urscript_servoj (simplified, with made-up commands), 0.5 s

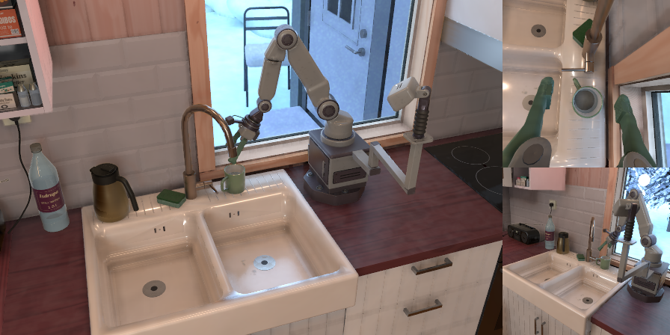R joints 11 25 144 0 -23 0, 383 -73 344, 54 -10 -83, -19 -98 0, 100. Camera 798 1517 1303, -25 -81 -53, -95 30 -2
servoj([0.1898, 0.4330, 2.5164, -0.0020, -0.3939, 0.0054])
rq_move(0)

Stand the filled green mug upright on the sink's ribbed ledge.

servoj([0.1892, 0.4222, 2.5152, -0.0048, -0.3829, 0.0082])
